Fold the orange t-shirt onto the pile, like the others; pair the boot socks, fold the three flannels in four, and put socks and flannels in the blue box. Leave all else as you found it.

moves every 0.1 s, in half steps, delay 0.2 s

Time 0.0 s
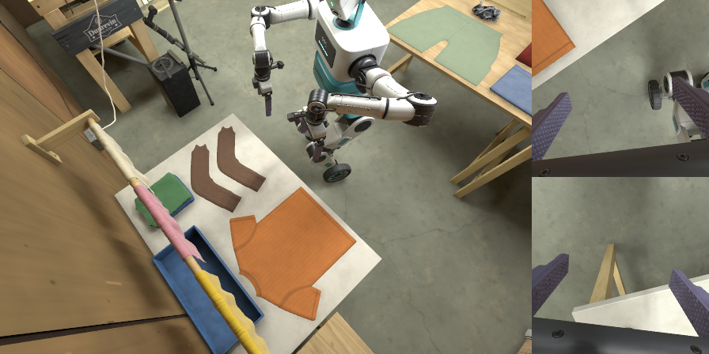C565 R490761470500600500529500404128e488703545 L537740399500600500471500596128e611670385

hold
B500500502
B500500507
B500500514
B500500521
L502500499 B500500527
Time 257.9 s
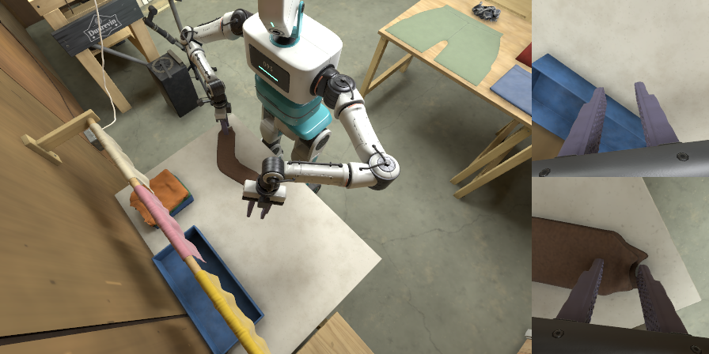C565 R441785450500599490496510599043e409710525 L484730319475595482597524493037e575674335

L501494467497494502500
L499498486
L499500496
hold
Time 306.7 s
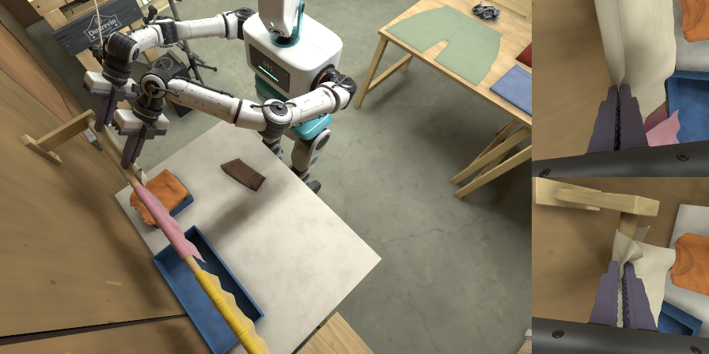C565 R367669373447571454554571546006e405660469 L395669340446571454554571546002e501649363

R520468517 L519468516
R520474517 L519476516
R522478519 L523480518502498499500
R526480518 L527480520
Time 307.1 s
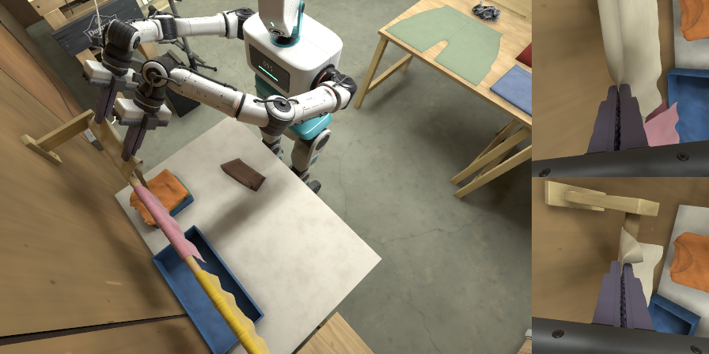C565 R371662376446571454553571546003e405657469 L399662343446570454554571546002e503645364

R530482520 L532482519
R533484521e500486513 L533486521
R536488521 L536488521500500500500e526486485
R536492521 L536490521
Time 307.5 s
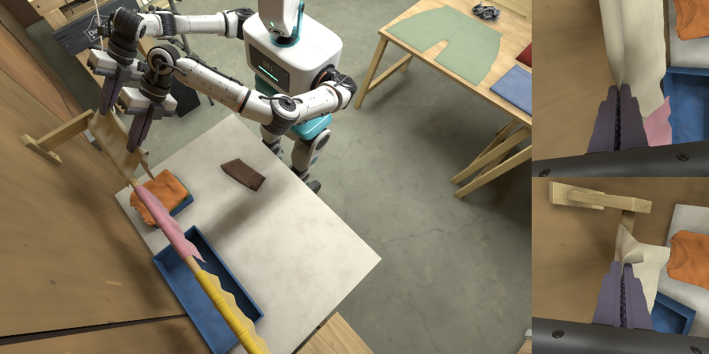C565 R376658380446571454553571546003e405655471 L404658348447571454553571547002e506643362

R533492518 L533492518
R532496516 L531498515
R531502515 L531504515
R530506513e498492511 L530506513
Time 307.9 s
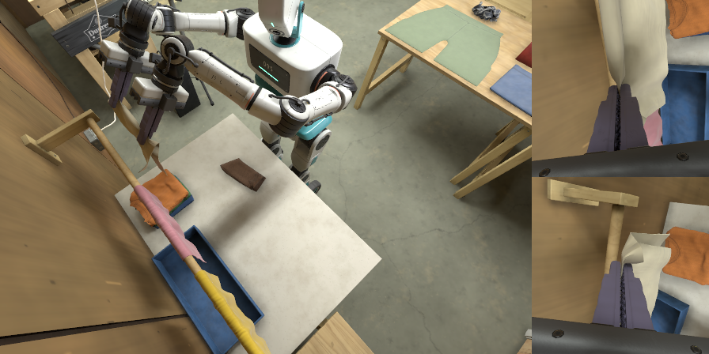C565 R384655384446570454553571546003e405653474 L412655352446571454553571546002e511640359

R528510511e499486516 L528510514
R528514511e499488516 L528514511
R528520511e498494514 L528520511
R529522509e499490516 L529522509
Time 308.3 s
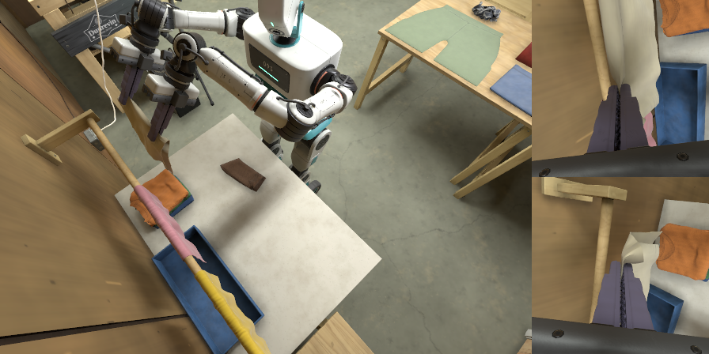C565 R391656387446570454553571546003e404651476 L418657355446571454553571546002e515640355

R529526509e498496511 L529526509
R529530509e496506505 L529530509
R528534507 L529534506
R528538504 L528538504
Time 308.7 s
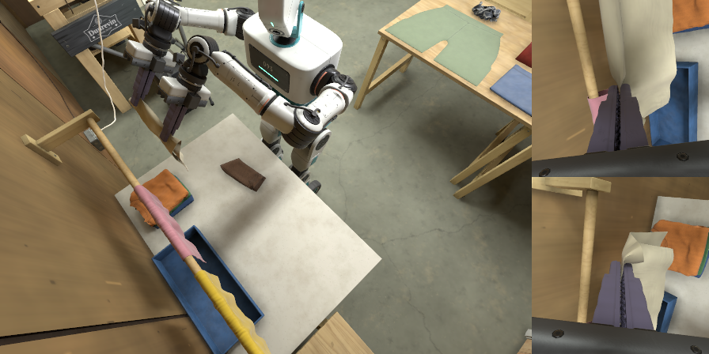C565 R396660389446570454553571546003e404650480 L424661357446571454553571546002e519643351

R527540502e498504504 L527540502
R524538502e500492510 L524538502
R520534503e499496506 L520534503
R514526502 L514526502
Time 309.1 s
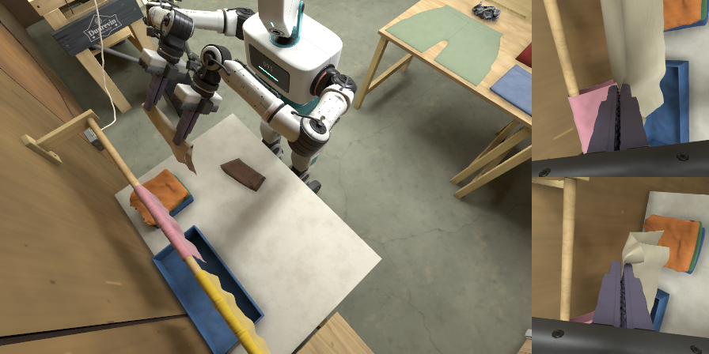C565 R403669391446570454553571546003e403652480 L431669358446571454553571546002e524646347

R508518501 L508518501
R504508499
hold
L500500500
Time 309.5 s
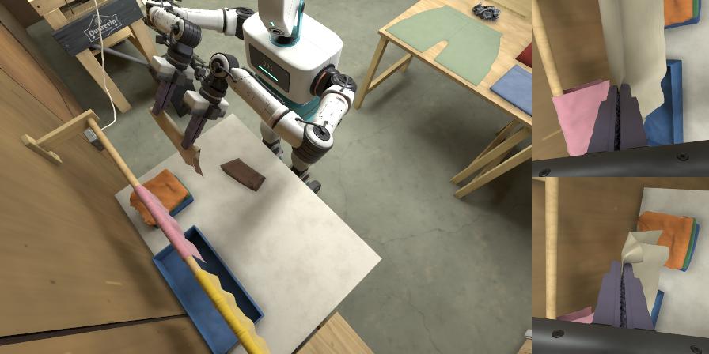C565 R406675391446571454553571546003e403652481 L434675359447571454553571546002e526649344

hold
hold
hold
hold
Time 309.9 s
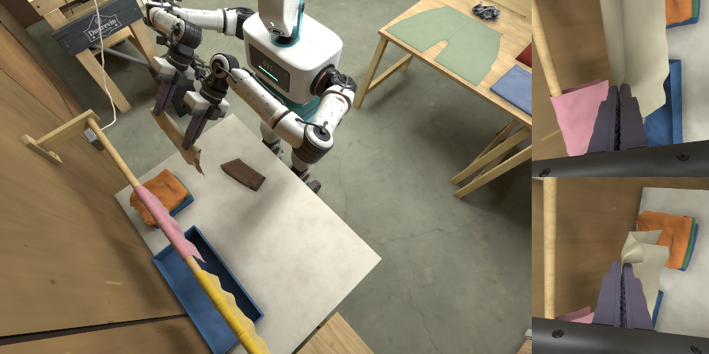C565 R407675391446571454554571546003e403652481 L434675359447571454553571547002e526649344

hold
B500500504
B499500511
B498500519
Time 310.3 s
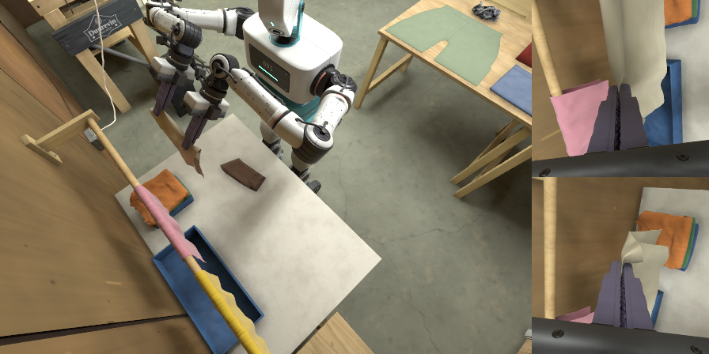C565 R407675391446571454553571546003e403652481 L434675359447571454553571547002e526649344

B498500525
R502500499 B498500532
L502500499 B497500538
B496500544
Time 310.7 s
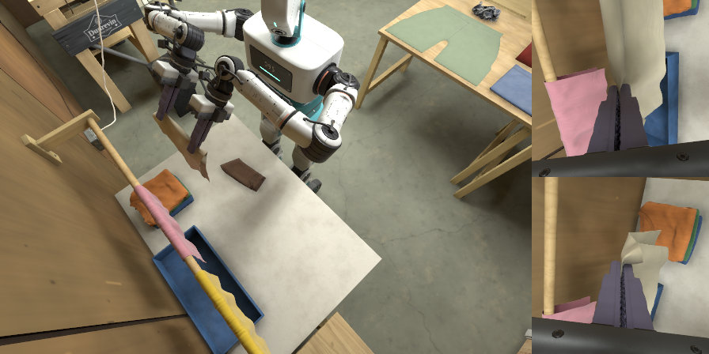C565 R411675385449571451551571549003e402652475 L440675355449571451551571549002e533649345

B496500550
B496500556
R502500499 B495499561
L502500499 B495499565
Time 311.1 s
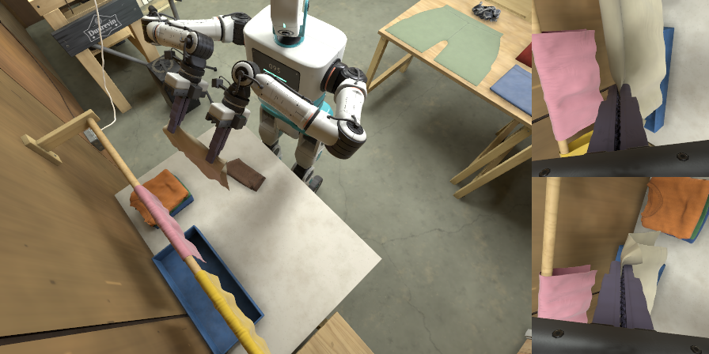C565 R421675374455571446545571554003e403652460 L454675347455571446545571555002e549649348

B495500569
B494500573
B494500576
B494499578
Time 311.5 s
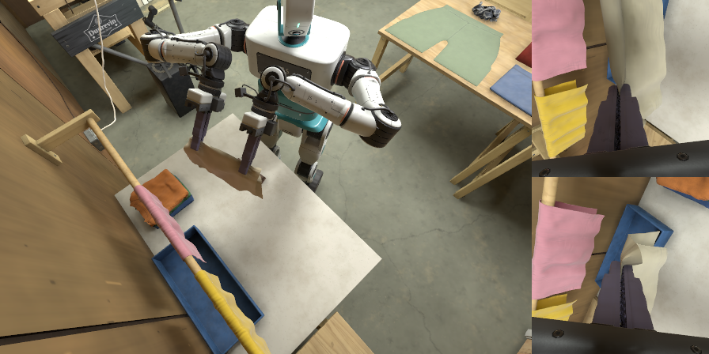C565 R445675356467571437533571563003e408652437 L483675336468571437532571563002e573649357

L500500500 B494499581
R500500500 B493500583
L502500499500498500500 B493500583
B494499583
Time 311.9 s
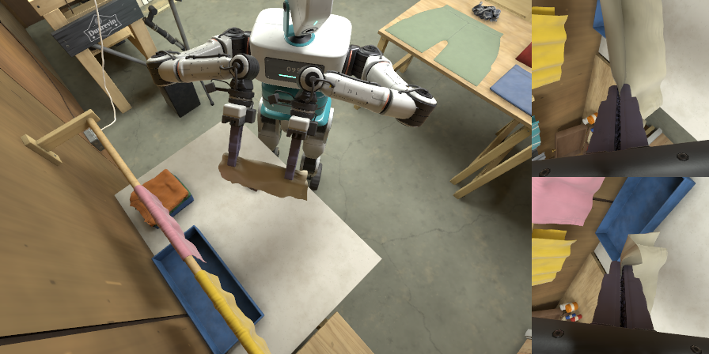C565 R474675342483571431517571569003e419652412 L516675332484571431516571569002e599649374

B494499583
B494500583
B493500581
B494499579
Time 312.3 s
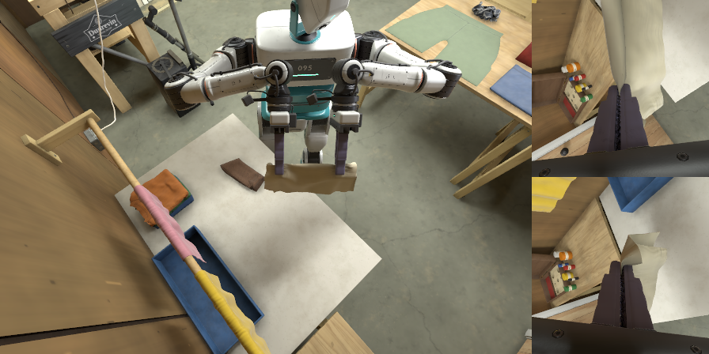C565 R509675335501571429499571571003e437652389 L552675336502571429498571571002e621649398

B494499577
B494500574
L498500501 B494500570
B495500565
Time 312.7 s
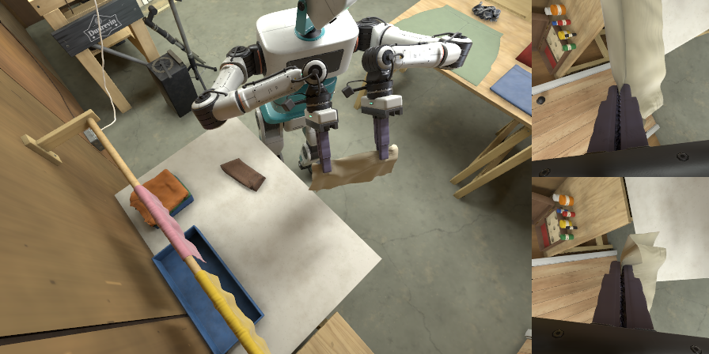C565 R538675337516571431483571569003e460652373 L580675347517571431483571569002e636649425

B496500561
B496500556
R499500498 B496499551
L499500498 B496499545
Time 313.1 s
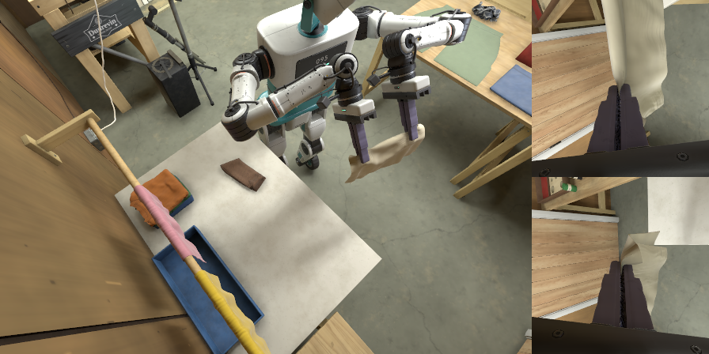C565 R569675346532571437468571563003e481652363 L607675365532571437467571563002e643649450

B497500539
B497500533
B498500526
B499500519
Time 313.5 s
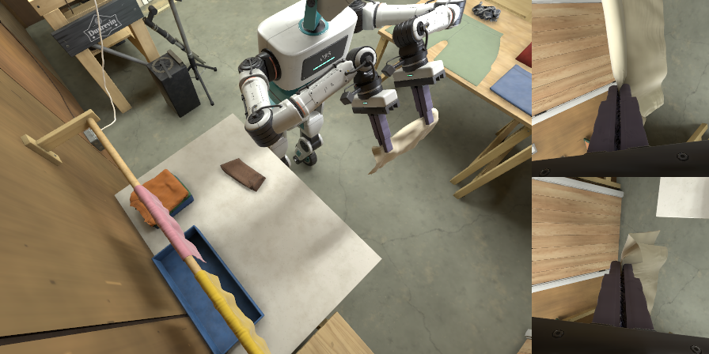C565 R586675354540571442459571558003e496652359 L621675378541571442459571558002e644649468

B499500512
R498500497 L499500498 B500500506
L499500498500502500500 B504500501
L499500498 B512500500
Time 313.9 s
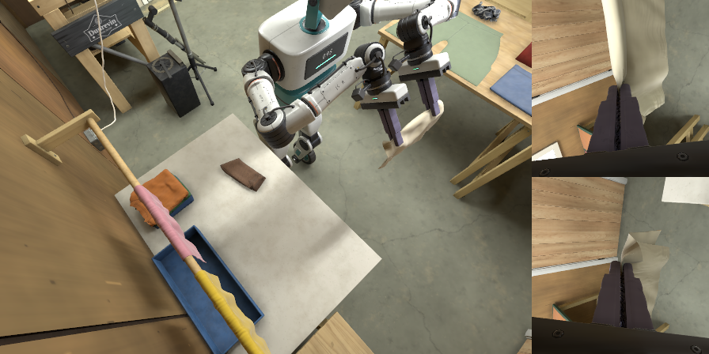C565 R593675358544571444456571555003e504652358 L626675385544571445455571555002e644649476

B522500500
B532500500
B541500500
R502502499 B549500500
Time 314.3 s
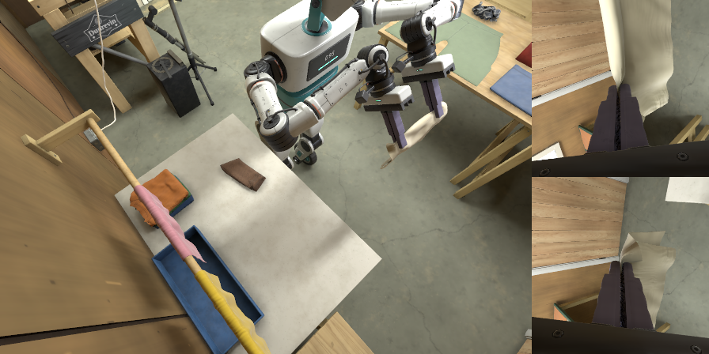C565 R596675355545570445456571555003e507652354 L629675382544571445456571555002e648649473

B555500500
B560500500
B564500500
B567500500
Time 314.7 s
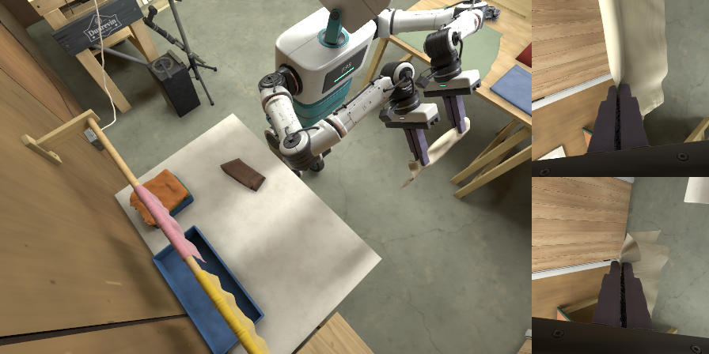C565 R610675339544571445456571555003e520652339 L643675366544571445456571555002e661649457

B567500500
B567500500
B564500500
B561500500
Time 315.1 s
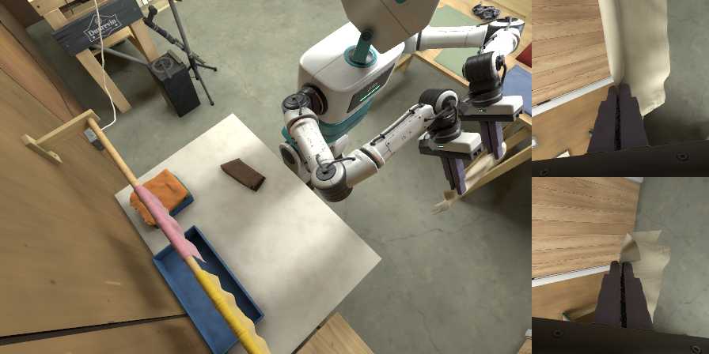C565 R629675317544571445456571555003e539652317 L662676344544571445456571555002e680649435

B555500500
B549500500
B542500500
B533500500
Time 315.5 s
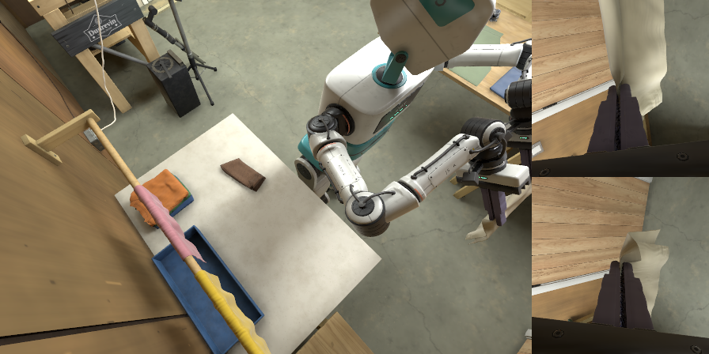C565 R645675299544571445456571555003e557652296 L678676325544571445455570555002e697649414

B524500500
B514500500
hold
B500500496
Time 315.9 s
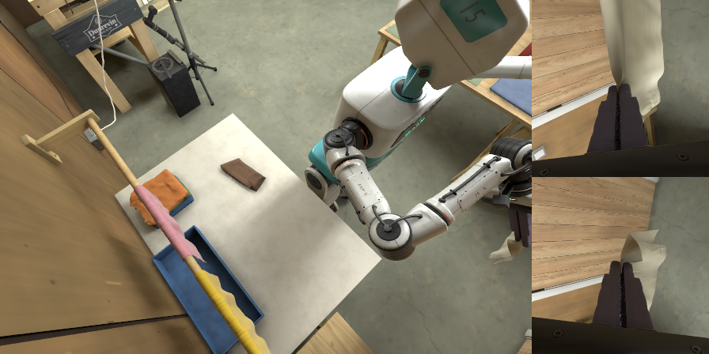C565 R657676285544571445456571555003e566652284 L690676311544571445455570555002e707649403

B500500490
B501500482
B502500476
R499500498 L499500498 B503500469
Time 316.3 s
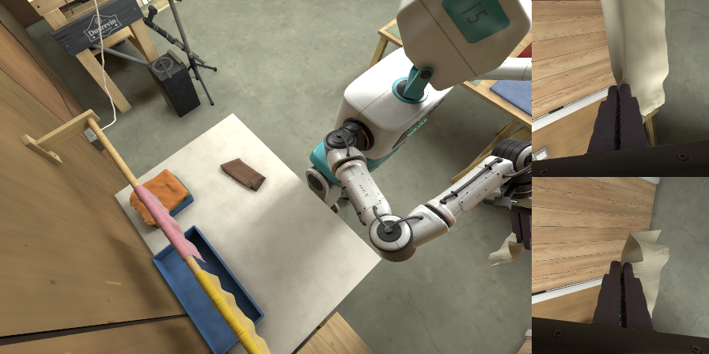C565 R655675284544571444457571556003e566652284 L689675310543571444456571556002e708649400

B503500463
R499500498 B504500457
B504500452
L499500498 B504500447
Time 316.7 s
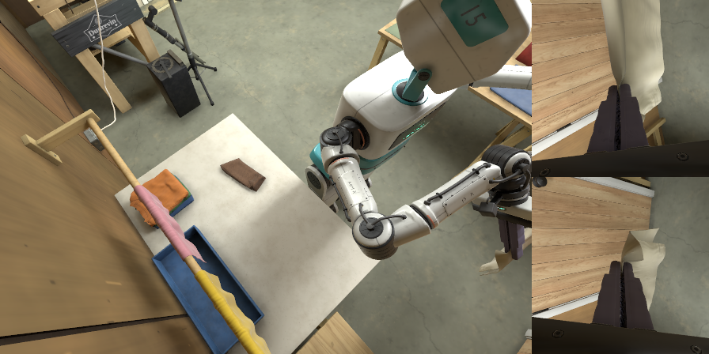C565 R645675277538571440462571559003e555652286 L681675300538571441462571560002e708649388

R497500500500502500500 B504500442
B505500437
B505500432
B505500428
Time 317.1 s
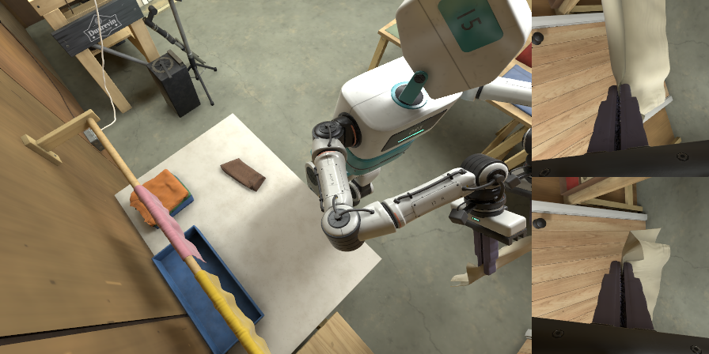C565 R624675268528571435472571565003e538652291 L664675285528571435471571565002e705649368

B506499425
B506499423
B506500420
B506500418
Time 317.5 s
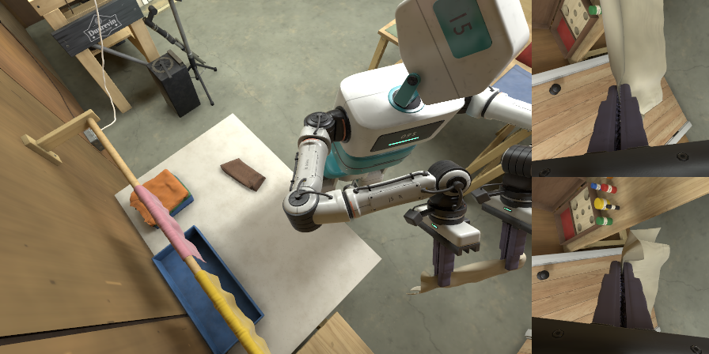C565 R595675262513571430487571569003e516652303 L637675270513571431486571570002e695649342

L498498501 B506499417
B506499417
B506500416
B506500416
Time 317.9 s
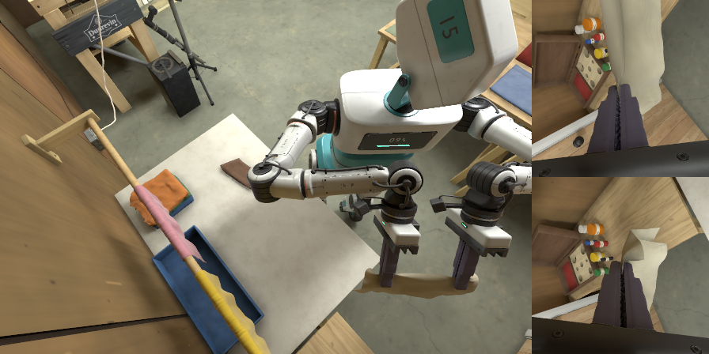C565 R561675262495571429504571570003e494652322 L604675260496571430504570571002e678649315

B507500418
B507499419
B506499421
B505499423
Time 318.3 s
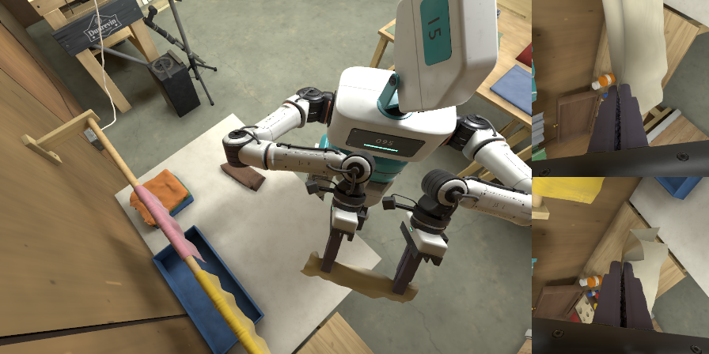C565 R528675272478571433522571567003e478652347 L568675258478571433522571568002e654649293

L501500502 B505500426
B505500429
B505500434
B505500438
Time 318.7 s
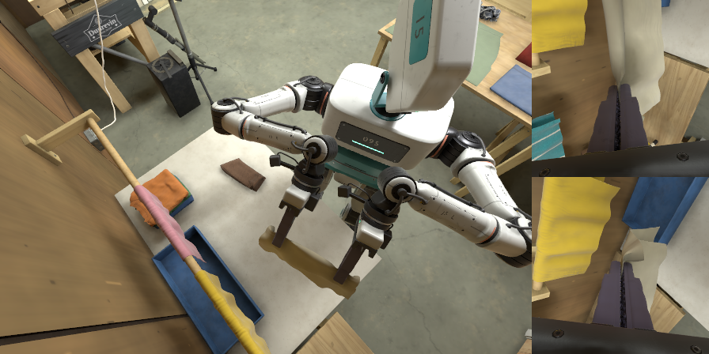C565 R502675286464571439536571561003e469652372 L539675264465571439535570562002e627649279

B505500442
B504500447
L502500499 B503500453
R502500499 B503500459
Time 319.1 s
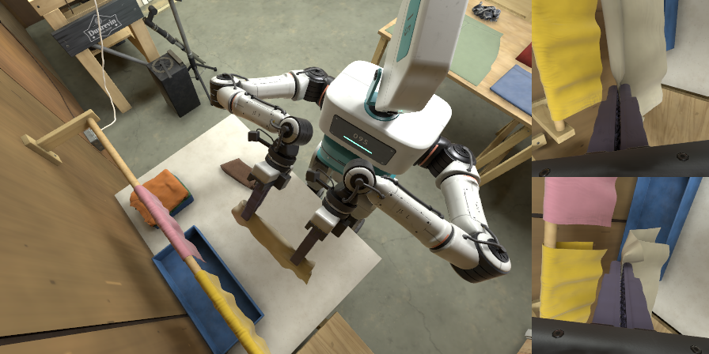C565 R482675304453571447547571553003e466652394 L513676275453571447547571553002e604649272

B503500465
L502500499 B502500471
B502500478
B501500484
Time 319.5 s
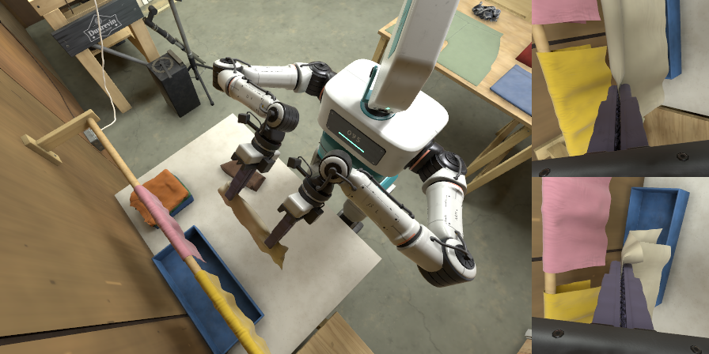C565 R469675319445571455555571545003e467652409 L496675287446571455554571546002e587649270

R502500499 L502500499 B501500491
hold
hold
hold
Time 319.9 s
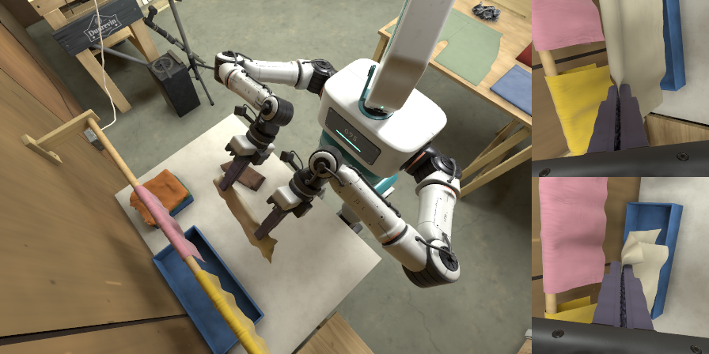C565 R465675325443571458557571542003e468652415 L491675291444571458557571543002e581649270

hold
hold
hold
hold
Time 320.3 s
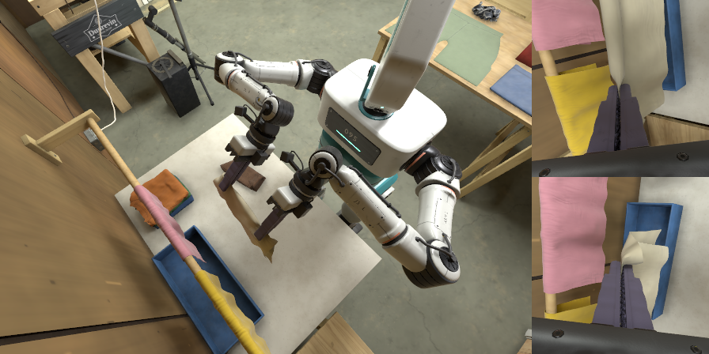C565 R465675325443571458557571542003e468652414 L491675291443571458556571543002e581649270

hold
hold
R494508502 L494508502
R488518504 L487518502
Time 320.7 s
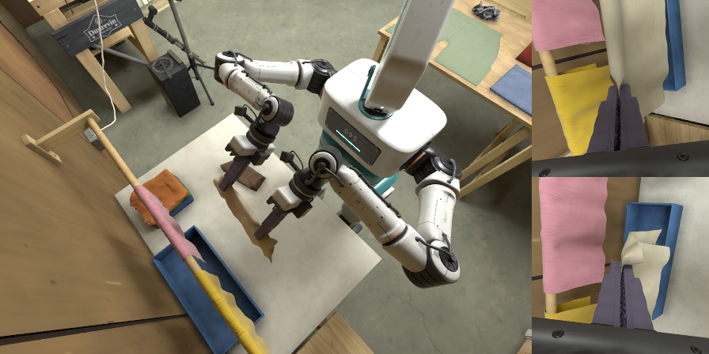C565 R465675325443571458557571542003e468652414 L491676291443571458557571543002e581649270

R478536507 L475536504
R469550508500502500500 L466548508500502500500
R464554509 L462554509
R466554511 L463554507500502500500
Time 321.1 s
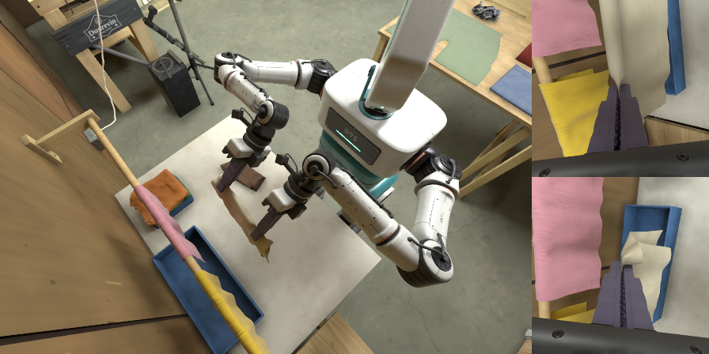C565 R462681326443571458557571542003e466655417 L487681292444571458557570543002e579651270

R468554511500502500500 L464552509
R467552509 L466552508500502500500
R469550508 L468550507500504500500
R472550509 L468550507
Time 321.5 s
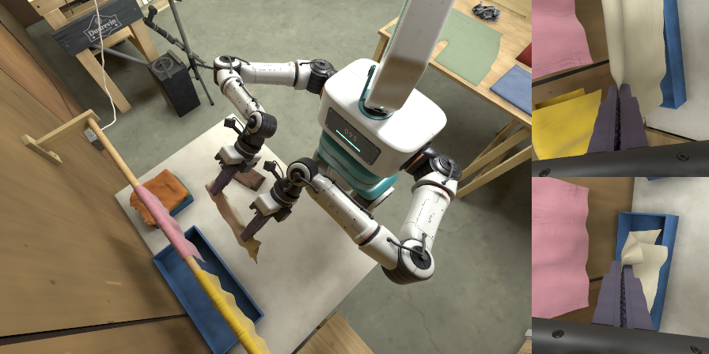C565 R454693328442570459557571541003e464663422 L479693293443571458557570542002e573657272

R473548508500502500500 L470548507
R473548508 L470548507498502501500e481516512
R473548508e499518518 L472546506e484518509
R476548508500502500500 L475546506500502500500e483522510
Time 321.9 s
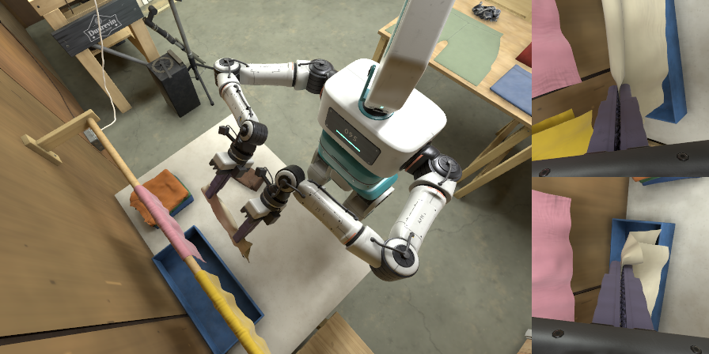C565 R448704330442571460558571541003e463669427 L472704295443571459558570541002e568663274

R478544507 L476546505
R479544506 L476546505500502500500
R479544506499502498500 L478544504
R482544506 L481544504500502500500
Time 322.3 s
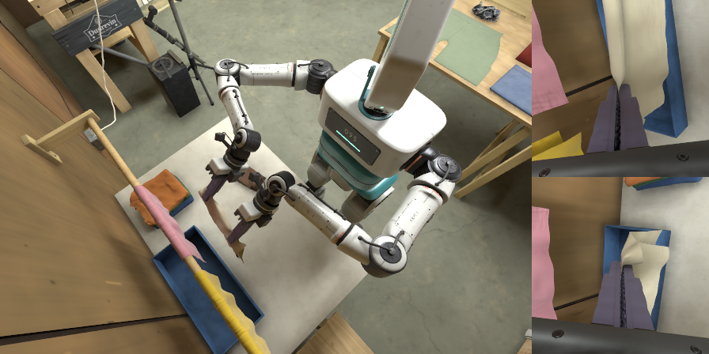C565 R443714331441571460558571540003e463674430 L466714296442571460558571540002e564667276

R485542504 L485542504500504500500
R487542502500502500500 L485542504
R487542502 L487542502
R488540501 L488540501
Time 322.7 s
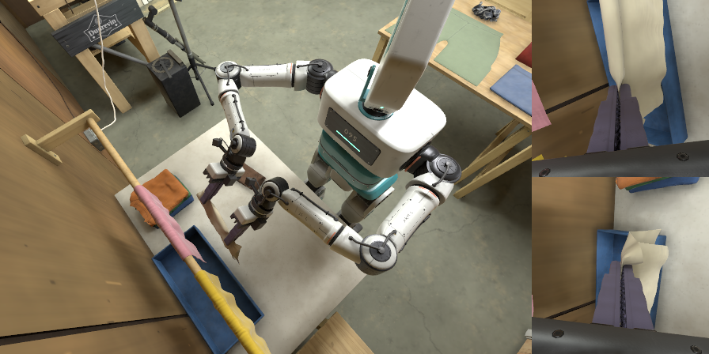C565 R439724332442571461559570539003e463678432 L462724297441571461559571539002e562673278

R491540502498502501500 L490538500500502500500
R494538502 L493540500
R496538501e502512499 L496538498501502502500
R497538500e501506494 L497538500
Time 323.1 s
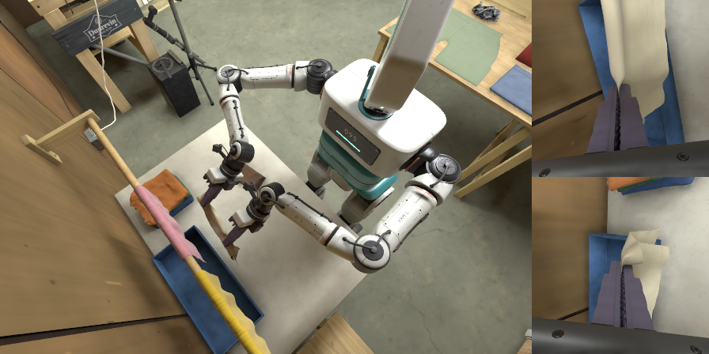C565 R436733333441570461559571538003e463683433 L459733297441571461560570538002e560678280

R499538498e502514496 L499538498
R499536498e502516496 L497538500
R499536498e502516493 L497534500
R499536498 L499536498
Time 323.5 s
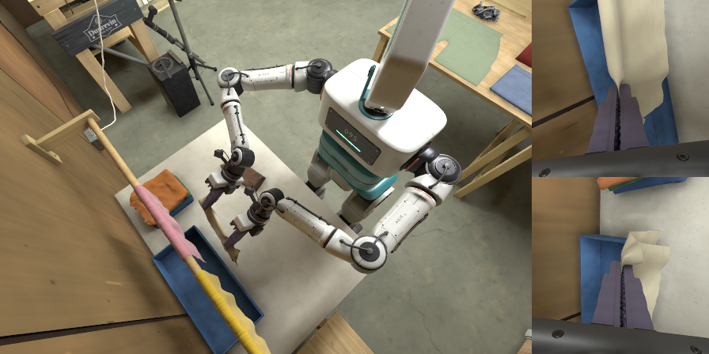C565 R436741333441570461559571538003e463685432 L459741297440571462559571538002e560683280

R499534498 L499534498
R499534498 L500534500
R499532498 L500532500
R498530501 L499530498e496508505
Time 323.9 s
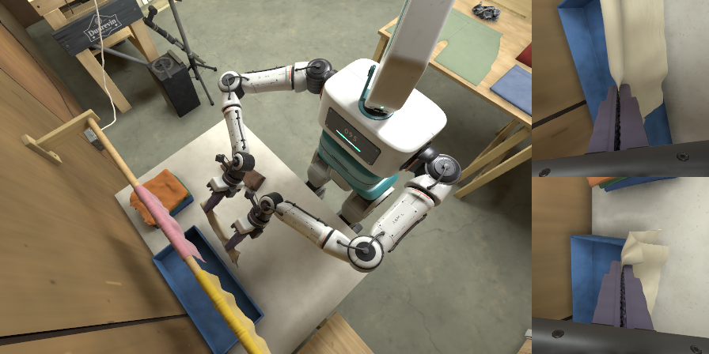C565 R435749332441570461559571538003e464689432 L458749297440571462559571538002e560687281

R500526500 L500526500
R500524500 L500522500
R500514500 L500514500
L500504500
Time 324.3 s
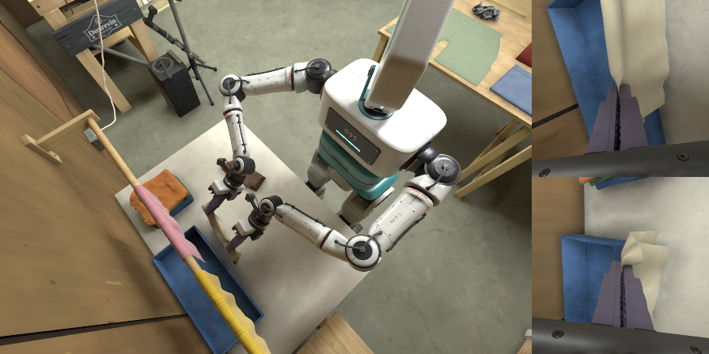C565 R435755332441570461559571538003e464692431 L458755296440571462559571538002e560689282

hold
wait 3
R501508502502502499500 L501508502497500500500
R505516504 L504516502
R509520506501500502500 L506520505
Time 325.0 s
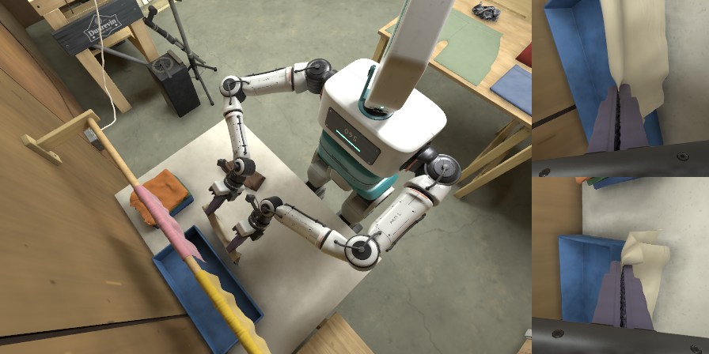C565 R435756332441570461559571538003e464693431 L458756296440571462559571538002e560690282

R510518507 L510518507
R512514509 L513516508
R514514509 L513516508
R514516509 L514516509500500503500
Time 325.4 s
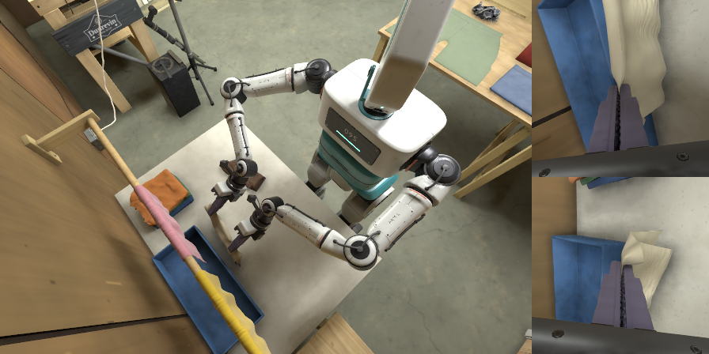C565 R437760333440570462559571538003e465695431 L460760297441570461559571538002e560693283

R516514511 L517516510
R517514510498500501500 L517514510
R517514510 L517512510
R514514509 L514514509
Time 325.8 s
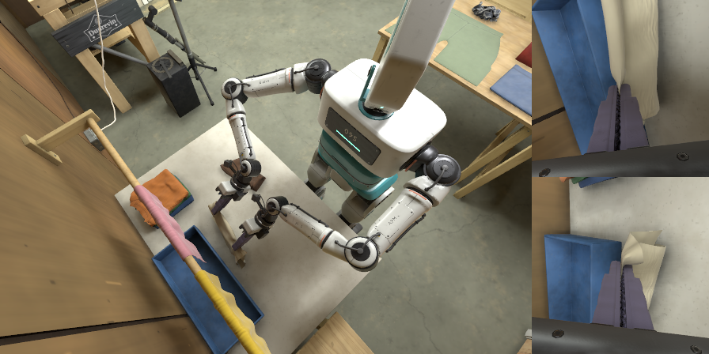C565 R440763335440570462559571538003e465697432 L462763299440570461559572537002e561695282

R513514510 L514514509498500501500
R513514510498500501500 L514514509
R514514509 L514514509498500501500
R514512509500500503500 L514514509498500501500
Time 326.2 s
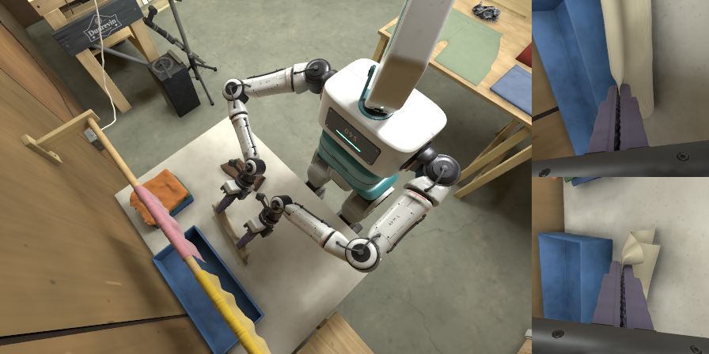C565 R443766337440570462559572538003e466699433 L466766302439569461558572537002e562697282

R516512511500500503500 L516514511498500501500
R517512510e501504502 L516512511
R516512508498500501500e501504502 L516512511500500503500
R514512509498500501500e504508502 L514512509
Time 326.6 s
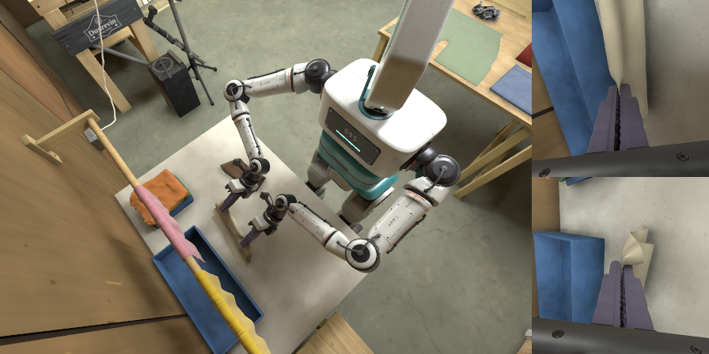C565 R446769339439569461558573537003e467701435 L469769303439568460557573537002e563700282

R516512511498500501500e505510504 L516512508498500501500
R516512511498500501500e504510502 L517512510498500501500
R517512510500500503500 L516512511498500501500
R514512509500500503500 L514512509498500501500e501504502
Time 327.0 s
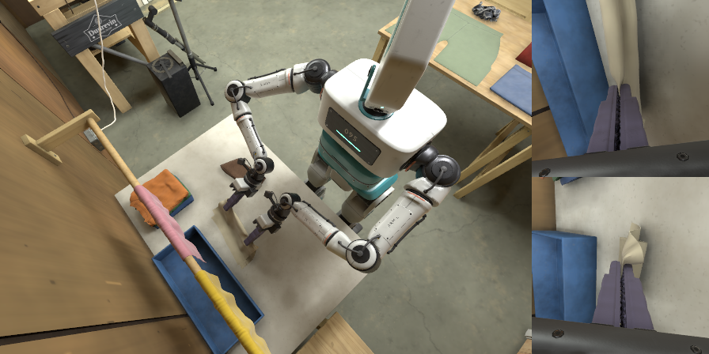C565 R450771342438568460557574537003e467703436 L473772306438567460556574536002e564702282

R514512509 L514512509498500501500
R516510508498500501500 L514510509498500501500
R517510510497500502500 L514510509500500503500
R516510511 L516510508
